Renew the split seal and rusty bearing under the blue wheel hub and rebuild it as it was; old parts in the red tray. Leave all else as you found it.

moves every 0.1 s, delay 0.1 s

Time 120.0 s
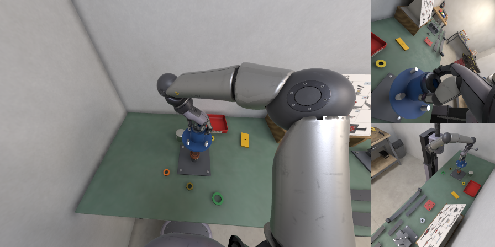C549 R513592325500600500595500470049t514510605i520573606m505571606r491536547e543527283 E504549

R545486494e529487484
R564489494500500499500e544489481
R574493493e551493479
R577502493e552499479
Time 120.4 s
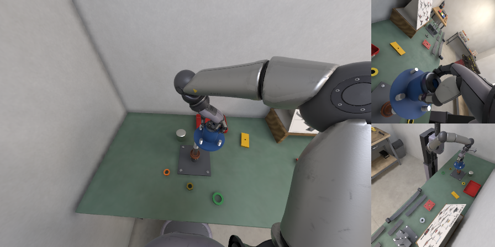C549 R531590324500600500595500469049t514510605i520573606m505571606r491536547e555523278 E504549

R573514492e549505482
R560533493500500499500e539512492
R544550494e527519504
R525564496500500498500e512525517
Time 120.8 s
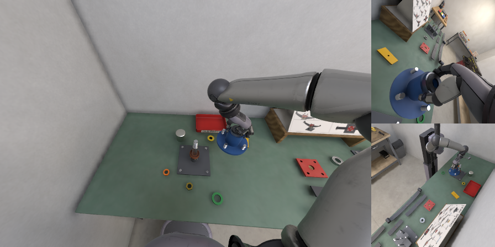C549 R553601323501600500595499469049t514510605i520573606m505571606r491536547e569527275 E504549

R511571498e501529526
R502573498e494532531
R498570498e491534531
R498560497e490532527
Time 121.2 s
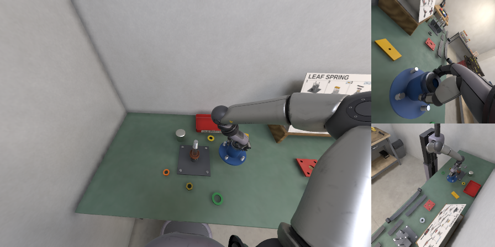C549 R556627323502600499595498469049t514510605i519573606m505571606r491536547e569537284 E504549

R498547497
R498532498
R498524498t503540487i499476496m500479494
R498513498t500515498i500492500m500492499
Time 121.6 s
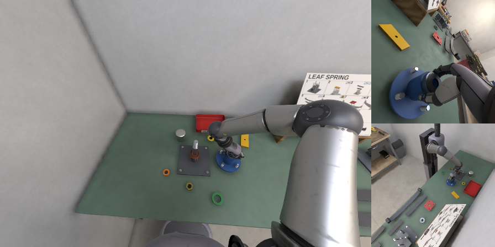C549 R556643323502600500595498469050t514510605i520573606m505571606r491536547e566546290 E504549

Rt500499500i500501500m500501500
Rt500498500i500502500m500502500
R499502499500500500500t500497500i500503500m500503500
Rt500497499i500504500m500504500
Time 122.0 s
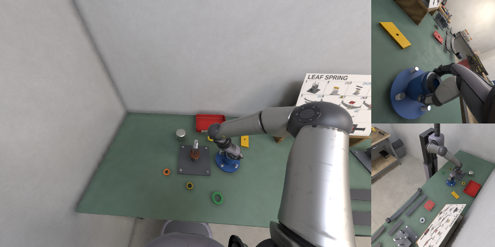C549 R556644323502600500595498469055t514507605i520575606m505573606r491536547e566547292 E504549

Rt500487499i500512500m500511500r500499504
Rt499488499i500511499r500498505
Rt499492500i500506500m500505500r500498506
Rt499499500i500498500r500499505
